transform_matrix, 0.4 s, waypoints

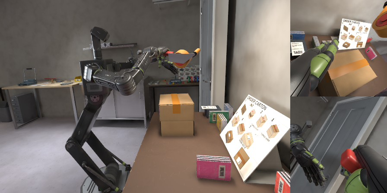R 505 -11 495, 35 68 -65, 41 51 76, 61, tips 15 -36 106, 21 40 64, 6 39 64, -9 34 62, -20 41 66. L 513 127 401, -35 -77 -53, -94 30 17, 30, tips 55 -104 74, 27 -144 97, 5 -154 102, -18 -145 98, -40 -124 83. Base. Camera 425 -1283 528, -6 97 -23, 100 4 -7
right matrix: -0.845 0.405 0.349 0.505 0.527 0.515 0.676 -0.011 0.094 0.755 -0.648 0.495; gripper: 0.061; thumb: 0.015 -0.036 0.106; index: 0.021 0.040 0.064; middle: 0.006 0.039 0.064; ring: -0.009 0.034 0.062; little: -0.020 0.041 0.066
left matrix: -0.026 -0.937 -0.348 0.513 -0.555 0.303 -0.775 0.127 0.832 0.172 -0.528 0.401; gripper: 0.030; thumb: 0.055 -0.104 0.074; index: 0.027 -0.144 0.097; middle: 0.005 -0.154 0.102; ring: -0.018 -0.145 0.098; little: -0.040 -0.124 0.083
base: 0.000 0.000 0.000

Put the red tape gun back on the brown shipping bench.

right matrix: -0.873 0.138 0.467 0.476 0.373 0.807 0.458 0.014 -0.314 0.574 -0.756 0.445; gripper: 0.063; index: 0.021 0.042 0.060; middle: 0.005 0.042 0.059; ring: -0.009 0.037 0.055; little: -0.019 0.042 0.064
left matrix: 0.322 -0.870 -0.373 0.534 -0.381 0.241 -0.893 0.143 0.867 0.429 -0.254 0.441; gripper: 0.029; index: 0.027 -0.143 0.098; middle: 0.004 -0.153 0.103; ring: -0.017 -0.145 0.098; little: -0.040 -0.125 0.083
